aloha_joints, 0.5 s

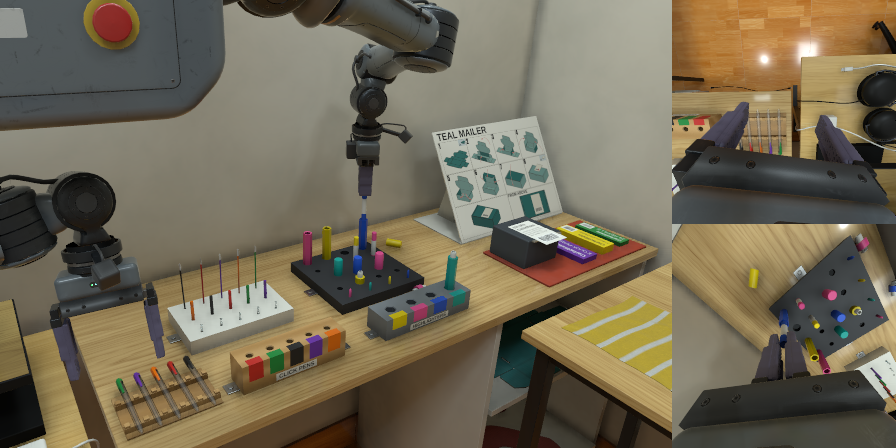R joints 38 67 -48 67 -75 -13 11, 420 -593 177, 0 -1 -100, -93 36 0, 11. L joints -25 20 -68 127 -10 -101 76, -12 -13 170, -24 -6 -97, 4 100 -7, 94. Torso joints 583. Base. Camera -661 -22 624, 83 -38 -40, -41 -91 2
[-0.436, 0.357, -1.188, 2.217, -0.176, -1.763, 1.327, 1.00, 0.659, 1.174, -0.839, 1.162, -1.317, -0.235, 0.198, 0.11, 0.583, 0.000, 0.000, 0.000]

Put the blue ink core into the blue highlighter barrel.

[-0.436, 0.357, -1.188, 2.217, -0.176, -1.763, 1.327, 1.00, 0.645, 1.154, -0.848, 1.130, -1.283, -0.237, 0.175, 0.08, 0.583, 0.000, 0.000, 0.000]
